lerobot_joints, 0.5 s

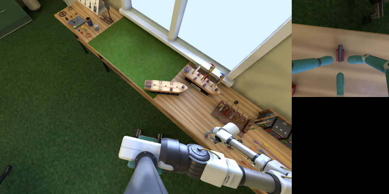R joints 42 100 -95 129 56 -46 7, 238 -492 54, -1 1 -100, 81 58 0, 31, tips 0 -22 199, 19 11 200, -19 11 199. Torso joints 475. Base. Camera 29 -1 1194, 35 8 -93, 21 -98 -1
{"j1.pos": 41.6, "j2.pos": 99.7, "j3.pos": -94.6, "j4.pos": 129.2, "j5.pos": 56.3, "j6.pos": -46.4, "j7.pos": 7.3, "grip.pos": 18, "thumb_x.pos": 0.0, "thumb_y.pos": -22.3, "thumb_z.pos": 199.3, "index_x.pos": 19.1, "index_y.pos": 11.1, "index_z.pos": 199.6, "middle_x.pos": -18.9, "middle_y.pos": 10.7, "middle_z.pos": 199.3, "t1.pos": 474.7, "forward.pos": 0.0, "left.pos": 0.0, "turn_left.pos": 0.0}

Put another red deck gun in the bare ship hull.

{"j1.pos": 41.4, "j2.pos": 99.4, "j3.pos": -94.8, "j4.pos": 129.0, "j5.pos": 55.9, "j6.pos": -46.3, "j7.pos": 7.6, "grip.pos": 18, "thumb_x.pos": 0.0, "thumb_y.pos": -21.8, "thumb_z.pos": 199.2, "index_x.pos": 19.0, "index_y.pos": 11.3, "index_z.pos": 199.5, "middle_x.pos": -19.2, "middle_y.pos": 10.8, "middle_z.pos": 199.4, "t1.pos": 474.7, "forward.pos": 0.0, "left.pos": 0.1, "turn_left.pos": 0.0}
